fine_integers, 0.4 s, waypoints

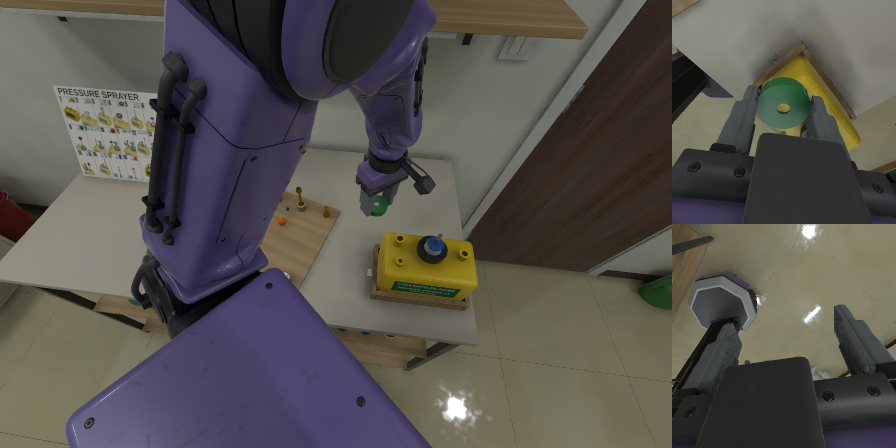R 416 -569 465, 0 0 -100, 0 -100 0, 94. L 417 273 271, 0 1 -100, 99 -17 0, 49. Base. Head 48 56. Camera 97 52 746, 37 42 -83, 74 -67 0
41606,-56910,46481,31405,12,9,9400,41677,27277,27068,-23985,-20149,-114,4893,0,0,0,8393,9766

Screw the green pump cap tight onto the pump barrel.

41619,-56873,46486,31411,14,6,9400,47903,14678,30284,-23337,-21015,-89,4356,25,0,2,8389,9765
